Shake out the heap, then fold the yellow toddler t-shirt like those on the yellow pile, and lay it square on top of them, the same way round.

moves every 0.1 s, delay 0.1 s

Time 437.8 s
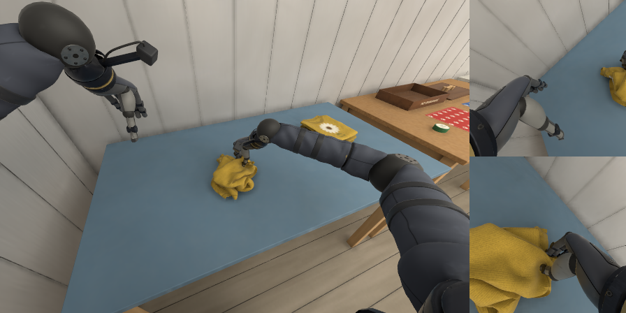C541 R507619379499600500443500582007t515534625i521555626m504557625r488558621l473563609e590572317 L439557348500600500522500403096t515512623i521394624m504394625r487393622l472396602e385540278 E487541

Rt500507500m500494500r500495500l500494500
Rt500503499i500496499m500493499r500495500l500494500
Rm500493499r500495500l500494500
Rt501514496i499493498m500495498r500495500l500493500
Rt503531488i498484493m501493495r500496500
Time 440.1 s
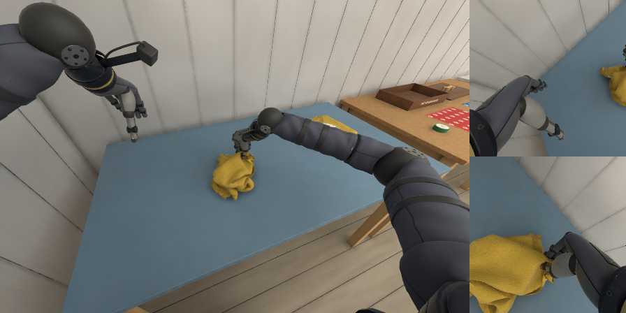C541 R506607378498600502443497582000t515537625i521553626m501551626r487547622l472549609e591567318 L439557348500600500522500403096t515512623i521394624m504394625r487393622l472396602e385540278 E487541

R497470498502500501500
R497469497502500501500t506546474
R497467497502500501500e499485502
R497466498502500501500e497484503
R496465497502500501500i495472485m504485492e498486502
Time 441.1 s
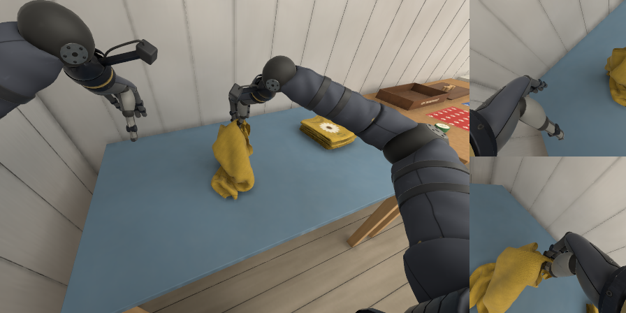C541 R502571376491599513443484581000t516538625i523553627m503552627r487547622l472549609e591553319 L439556348500600500522500403096t515512623i521394624m504394625r487393622l472396602e385539278 E487541

R497461495507499505500
R496462495507500505500
R497462496506500505500
R496462496506499505500e500486499
R496461495507499505500
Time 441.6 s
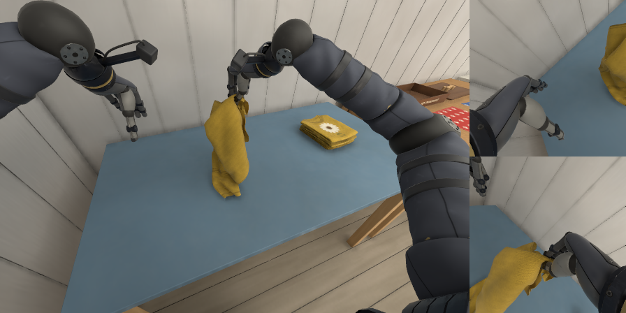C541 R500550374482595525445469577000t516538625i522554627m503553627r487547622l472549609e591548319 L439556348500600500522500403096t515512623i521394624m504394625r487393622l472396602e385539278 E487541

R496461495507499505500
R496463495506499505500
R497463496506499505500
R497464496506500505500
R496464495507500505500
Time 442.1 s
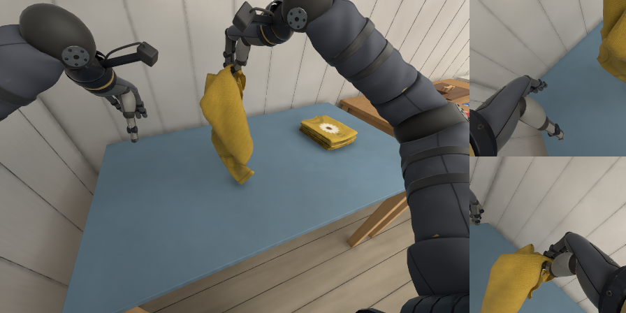C541 R498530372473589536447455572000t516538625i522554627m503553627r487547622l472549609e589541319 L439557348500600500522500403096t515512623i521394624m504394625r487393622l472396602e385540278 E487541

R496466495506499505500
R497467495506499505500e498487498
R497468496506500504500
R497469496506500504500m502483491
R497470496505499504500
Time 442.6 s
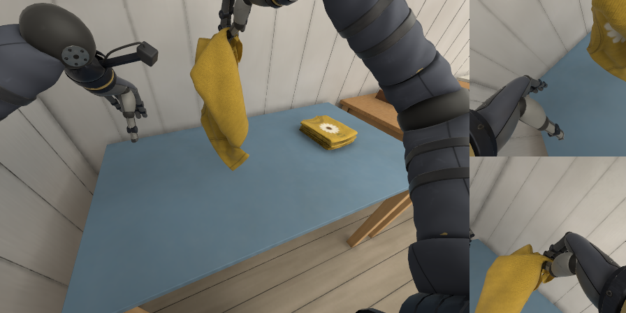C541 R496511370466582546451443566000t516539625i522554627m503553627r487547622l472549609e587535319 L439557348500600500522500403096t515512623i521394624m504394625r487393622l472396602e385540278 E487541

R497472496505499504500
R497473496505500504500
R497474496505500503500
R497476496504499503500
R497478496504500503500
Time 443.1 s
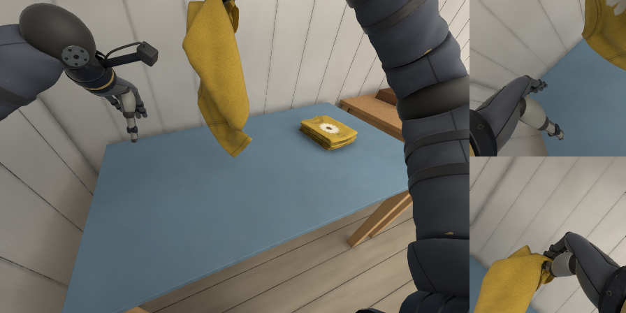C541 R494495369460575553454434559000t516539625i522554627m503553628r487547622l472549609e583530319 L439557348500600500522500403096t515512623i521394624m504394625r487393622l472396602e385540278 E487541

R498480497504500503500
R499488498
hold
hold
hold
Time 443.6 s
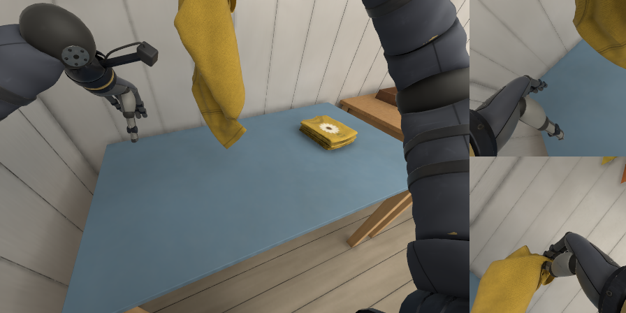C541 R493487368457571556456429556000t516539625i522554627m503553628r487547622l472549609e581527319 L439557348500600500522500403096t515512623i521394624m504394625r487393622l472396602e385540278 E487541

hold
hold
hold
hold
hold
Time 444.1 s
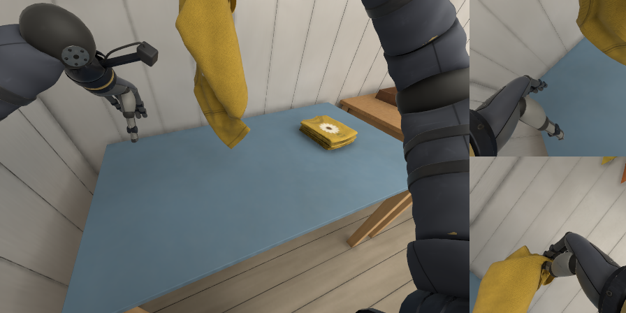C541 R493487368457571556456429556000t516539625i522554627m503553628r487547622l472549609e581527319 L439557348500600500522500403096t515512623i521394624m504394625r487393622l472396602e385540278 E487541

E501497
E505479
E513451
E519427
E520423
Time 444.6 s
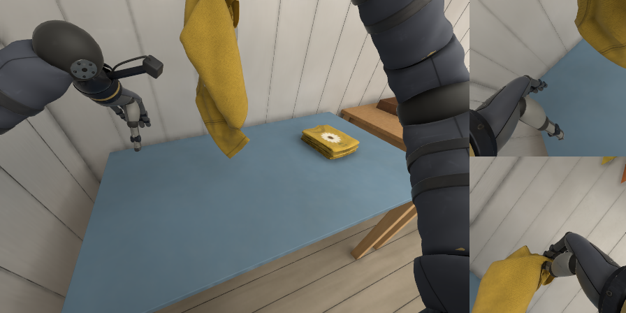C536 R495489367458571557457430557000t516539625i522554627m503553628r487547622l472549609e583529316 L441559348500600500520500402096t515512623i521394624m504394625r487393622l472396602e386541279 E488537

E515441
hold
hold
hold
hold
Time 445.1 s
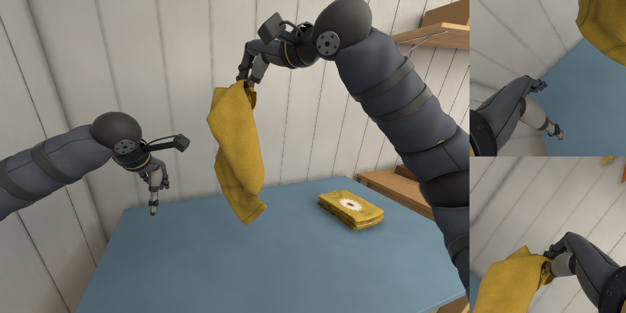C520 R505496365462571560462430560000t516539625i522554627m503553628r487547622l472549609e589535308 L450565350500600500513500401096t515512623i521394624m504394625r487393622l472396602e390548286 E492520

hold
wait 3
L499500501500500496500t500495501i500504501m500505500r500505500l500503502
L498501503501501492500t500489501i500512501m500512500r500512500l500509505
L498501504501501490500t500492501i500513501m500512500r500512500
L499501504501501489500t500494500i500505500m500505500r500505500l500504502
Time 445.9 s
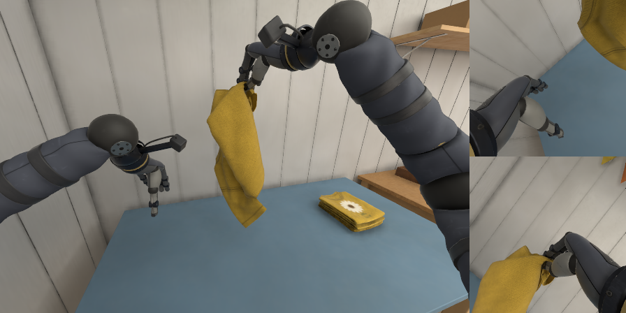C519 R506496365462571560462429560000t516539625i522554627m503553628r487547622l472549609e589535308 L450565351506600500513500401093t515507624i521400626m504399625r488399622l472399604e388550285 E492520

L499502505501501488500t500497500r500504500l501503501
L496503504501501486500t500488501i500504500m500503500
L492503504502501485500t500497500i500503500l500501500
R487498497 L487503504502501484500t500487501i500506501m500504500l500501501
L487500494500500503500t501474497i500513500m500508499 B500500500
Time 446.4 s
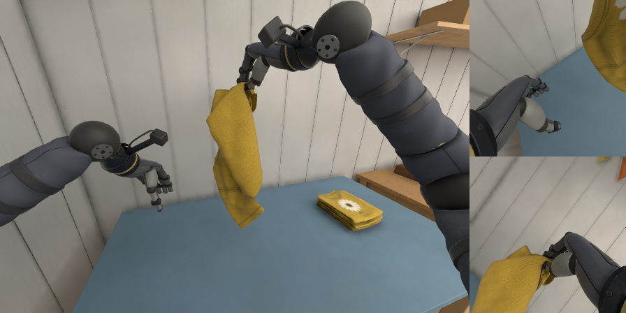C520 R506496365462571559463429560000t516539625i522554627m503553628r487547622l472549609e585536307 L451566353527596501510499400072t515495625i521409626m504407625r488407622l473406607e380557281 E492520

Lt502462494i499520499m500511499
R488497495
Lt501486496
R489500499 L489499499t500498500i500502500
L495502500500500499500t500502501
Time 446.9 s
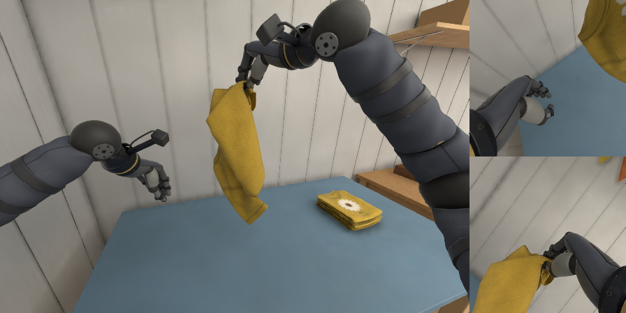C520 R505496365462571560462429560000t516539625i522554627m503553628r487547622l472549609e585535308 L451566353523597501509499400020t517459620i520429625m504419624r488407622l473407608e382556282 E492520

L498502501
L500503502
R495501503 L500503504
hold
L500501501
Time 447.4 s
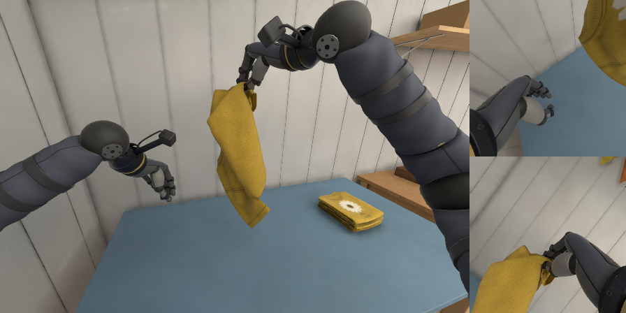C519 R506496365462571560462429560000t516539625i522554627m503553628r487547622l472549609e589536308 L455566354524597501509499400022t517460620i520429625m504419624r488407622l473407608e387555285 E492520

hold
hold
Lt498527504i501490500m500500501r500511500l500508502 B500500500
Lt498535504i501482500m500492501r500503500l500502501
R500500500 Lt498533503i501481500m500489501r500498500l500498499
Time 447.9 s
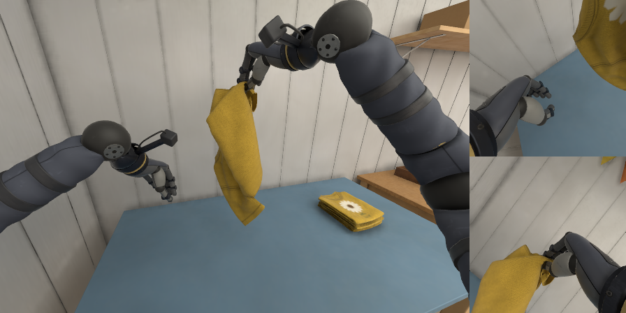C519 R506496365462571560462429560000t516539625i522554627m503553628r487547622l472549609e589535308 L455566354524597501509499400027t517465622i520427625m504419625r488410622l473408608e388555285 E492520

Ll500496499
Ll500498499
hold
hold
E490504
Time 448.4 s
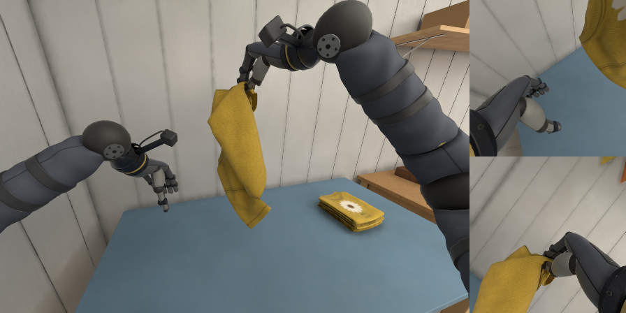C519 R506496365462571560462429560000t516539625i522554627m503553628r487547622l472549609e589536308 L455567354524597501509499400075t515498625i521408625m504408626r488408622l473409609e388555285 E492520

E468511
E437522
E404533
E377543
E358549
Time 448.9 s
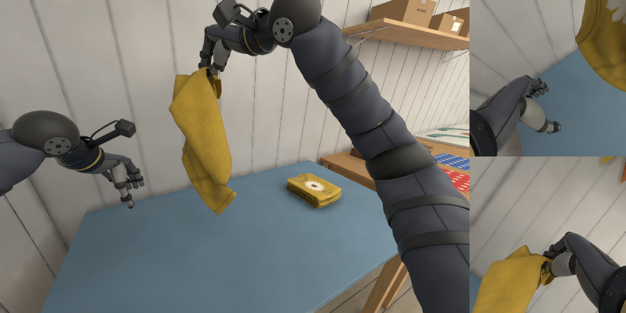C524 R475494364450571550450430550000t516539625i522554627m503553628r487547622l472549609e569534326 L428565342524597506531499405075t515498625i521408625m504408626r488408622l473410609e377553259 E479524

E350552
E354551
E368546
E392538
E424526
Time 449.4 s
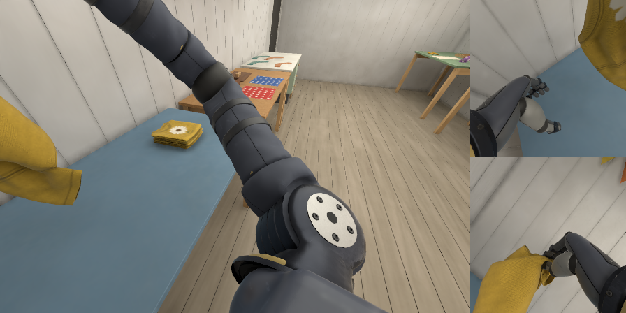C539 R386488310430571501429430501000t516539625i522554627m503553628r487547622l472549609e480528349 L368559262513597521588499453075t515498625i521408625m504408626r488408622l473410609e389547168 E435540

hold
hold
hold
hold
hold
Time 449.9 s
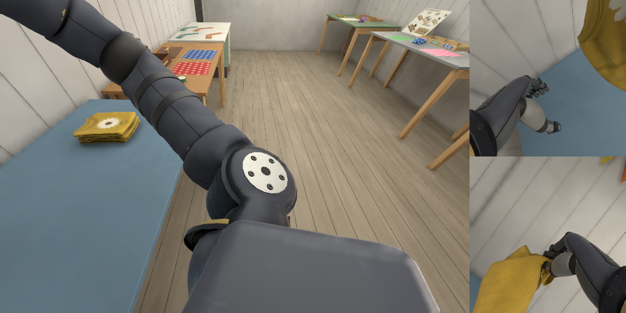C544 R369486279432571483431429482000t516539625i522554627m503553628r487547622l472549609e449526341 L364557228507597523598499478075t515498625i521408625m504408626r488408622l473410609e408545142 E420545

hold
hold
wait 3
B500500497
B500500490
B500500481
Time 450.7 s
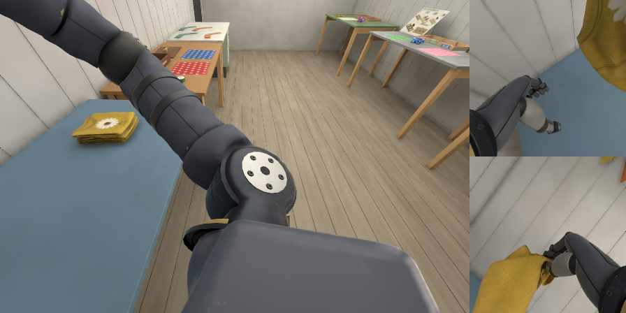C544 R369486279432571483431430482000t516539625i522554627m503553628r487547622l472549609e449526341 L364557228507597523598499478075t515498625i521408625m504408626r488408622l473410609e409545142 E420545

B500500474
R501500502 B500500467
R501500502 L500500501 B500500461
L500500501 B500500454
B500500448
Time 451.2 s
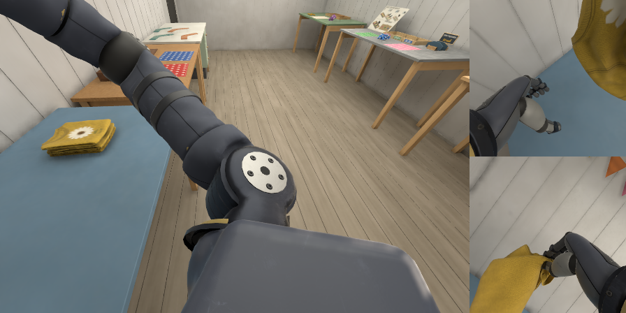C544 R369486279432571483431430482000t516539625i523554627m503553628r487547622l472549609e447526340 L364557228507597523598499478075t515498625i521408625m504408626r488408622l473410609e410545140 E420545

L501500501 B500500443
B500500438
R501499501 B500500433
B500500428
R501499501500501500500 L501499501 B500500424
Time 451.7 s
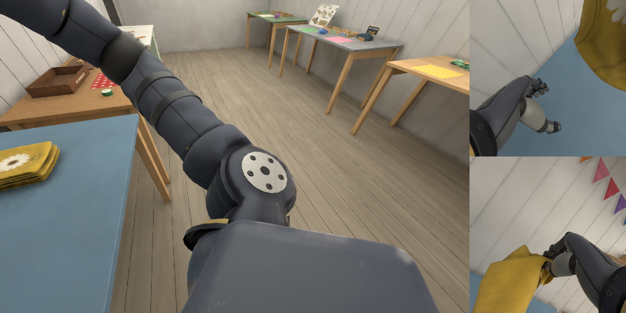C544 R369486280432571483431430482000t515539625i523554627m503553628r487547622l472549609e446526339 L364557228507597523598498478075t515498625i521408625m504408626r488408622l473410609e411545139 E420545

B500500421
B500500420
R501500500 B500500418
L500500500 B500500416
B500500415
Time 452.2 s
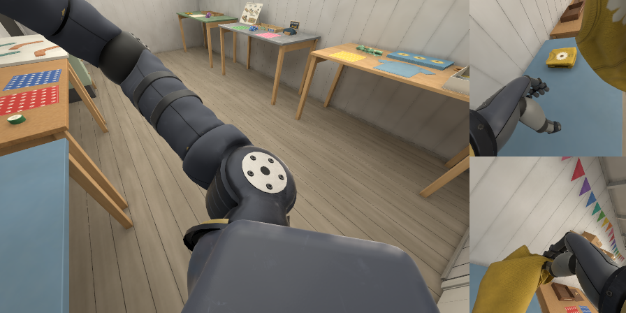C544 R369486280432571483431430483000t515539625i523554627m503553628r487547622l472549609e446526339 L364557228507597523598498478075t515498625i521408625m504408626r488408622l473410609e411545139 E420545

B500500416
B500500417
B500500419
B500500421
B500500424
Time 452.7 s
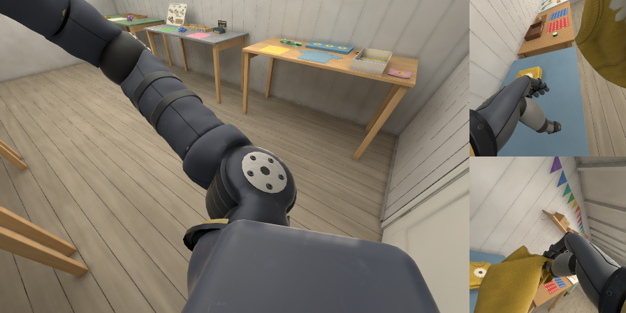C544 R369486280432571483431430483000t514539625i523554627m503553628r487547622l472549609e446526339 L364557228507597523598498478075t515498625i521408625m504408626r488408622l473410609e411545139 E420545

B500500427
B500500431
B500500436
B500500441
B500500446
